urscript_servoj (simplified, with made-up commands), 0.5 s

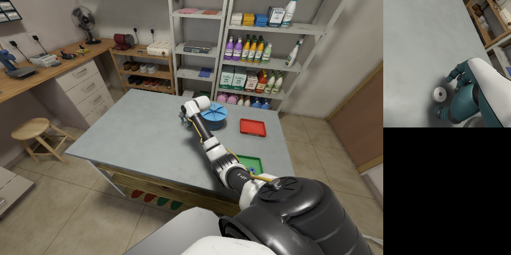R joints 30 19 83 22 -75 -7, 589 -352 873, 0 0 -100, 100 8 0, 35, tips 15 13 124, 15 82 125, 7 44 70, -10 41 61, -22 39 55. Torso joints 358. Base. Head -33 45. Camera 75 -48 1460, 57 -38 -73, -54 -84 1
servoj([0.5282, 0.3324, 1.4468, 0.3918, -1.3061, -0.1242])
rq_move(163)
set_thumb([0.015, 0.013, 0.124])
set_index([0.015, 0.082, 0.125])
set_middle([0.007, 0.044, 0.070])
set_ring([-0.010, 0.041, 0.061])
set_little([-0.022, 0.039, 0.055])
set_torso([0.358])
set_base([0.000, 0.000, 0.0000])
set_head([-0.5756, 0.7838])

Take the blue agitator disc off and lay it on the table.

servoj([0.6058, 0.6091, 1.4982, 0.7690, -1.4563, -0.0480])
rq_move(173)
set_thumb([0.015, 0.015, 0.124])
set_index([0.015, 0.079, 0.125])
set_middle([0.006, 0.043, 0.074])
set_ring([-0.010, 0.040, 0.066])
set_little([-0.022, 0.039, 0.059])
set_base([0.000, 0.000, 0.0001])
